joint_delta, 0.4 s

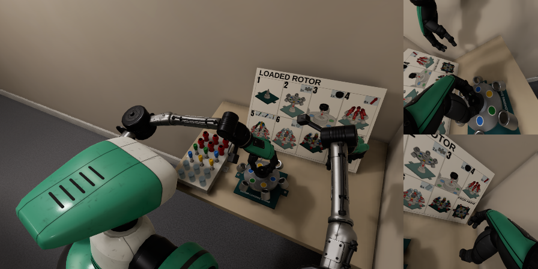R joints -9 126 43 88 99 -66 37, 648 -353 147, 0 -1 -100, 98 -20 0, 59, tips 15 10 124, 24 83 126, 6 84 125, -10 40 66, -21 39 59. L joints 122 9 -82 84 87 -65 20, 548 -164 65, 0 0 -100, -52 85 0, 20, tips 22 -29 125, 24 -66 126, 5 -62 124, -9 -40 59, -21 -40 54. Torso joints 79. Base. Camera 85 -391 806, 47 49 -73, 62 -78 -12

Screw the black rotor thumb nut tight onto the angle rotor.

R505497500503499498500501t500500500i500500500m500500500r500500500l500500500 L450470562400633455149485t491472489i498516495m500509496r499499497l500499497
